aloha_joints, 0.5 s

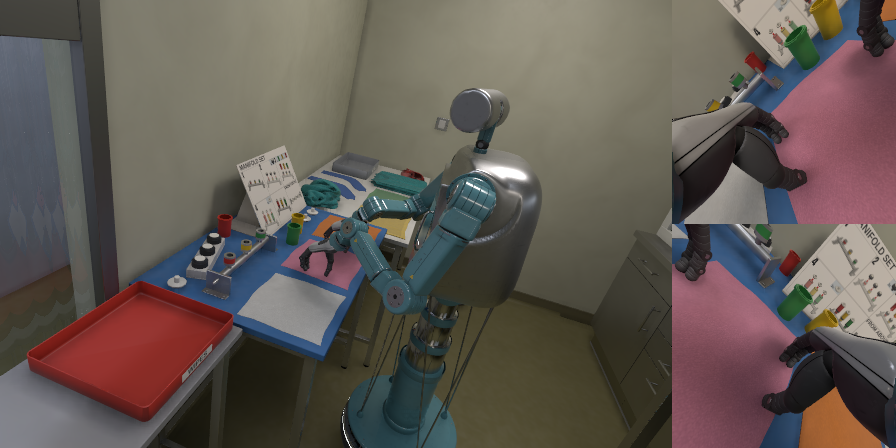R joints 28 26 -56 111 2 -84 62, 430 -108 16, 0 0 -100, 100 -5 0, 57, tips 15 11 124, 21 83 125, 4 83 125. L joints 17 13 -38 108 -4 -80 38, 441 91 16, -1 0 -100, -100 5 1, 57, tips 15 -11 124, 21 -83 126, 4 -83 125. Torso joints 382. Base. Camera 148 1208 724, 20 -89 -41, -94 -30 17
[0.292, 0.224, -0.666, 1.887, -0.070, -1.401, 0.661, 0.60, 0.015, -0.011, 0.124, 0.021, -0.083, 0.126, 0.004, -0.083, 0.125, 0.481, 0.448, -0.972, 1.941, 0.026, -1.467, 1.074, 0.59, 0.015, 0.011, 0.124, 0.021, 0.083, 0.125, 0.004, 0.083, 0.125, 0.382, 0.000, 0.000, 0.000]

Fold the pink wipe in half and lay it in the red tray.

[0.286, 0.226, -0.667, 1.879, -0.075, -1.384, 0.665, 0.58, 0.015, -0.013, 0.124, 0.021, -0.081, 0.126, 0.004, -0.081, 0.125, 0.484, 0.451, -0.981, 1.929, 0.026, -1.455, 1.082, 0.58, 0.016, 0.014, 0.124, 0.021, 0.080, 0.125, 0.004, 0.080, 0.125, 0.382, 0.000, 0.000, 0.000]
